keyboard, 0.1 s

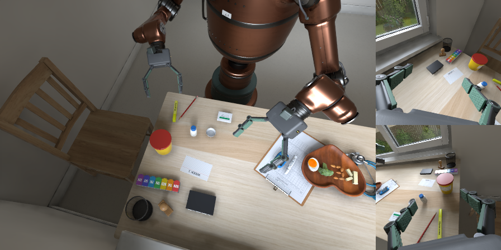R -128 674 517, 11 55 -83, -99 0 -14, 125. L 166 604 219, -67 61 -43, -39 20 90, 138. Camera 850, -4 88 47, 100 4 0

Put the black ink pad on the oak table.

R> d8 f8 s15 e3 L> a14 f6 s6 i1 q4
